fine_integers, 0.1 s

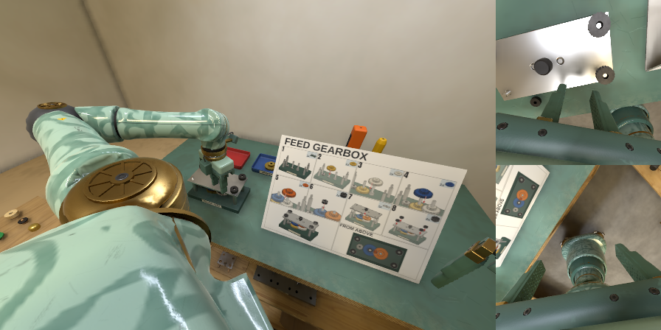R 411 -26 249, 0 0 -100, 0 -100 0, 110. L 243 481 111, 0 0 -100, 25 -97 0, 38. Base. Head 62 39. Camera 131 76 524, 37 69 -63, 88 -47 0
41073,-2633,24934,31413,-5,-1,11000,24275,48093,11092,-31137,-3905,37,3801,0,0,0,10817,6766

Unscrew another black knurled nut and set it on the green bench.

41069,-2641,24910,31416,-4,-8,11000,26471,46847,11647,-31155,3743,28,3801,-6,3,1,10813,6767
